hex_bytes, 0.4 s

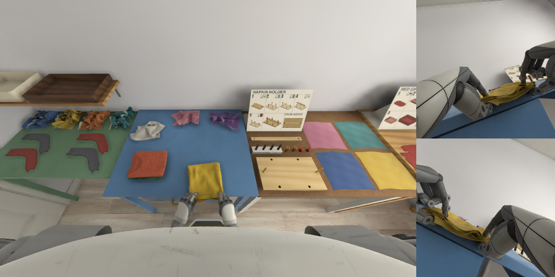R 61 799 192, -21 56 80, 0 -82 57, 7, tips 16 33 133, 17 65 134, 7 47 74, -11 45 66. L -62 799 190, 46 51 73, 0 82 -57, 3, tips 16 -36 133, 17 -64 134, 7 -47 73, -11 -45 66. Base. Head 0 54. Camera 1589, 0 81 59, 100 0 0

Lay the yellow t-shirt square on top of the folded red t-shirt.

7F47D07ED800800800FF180B8367F480E7D37FA8017FB7CF80080D7D87FE81C7F2800800800FFD8097E47FA80E8297FA8027F57D78007F07CA800800800800800
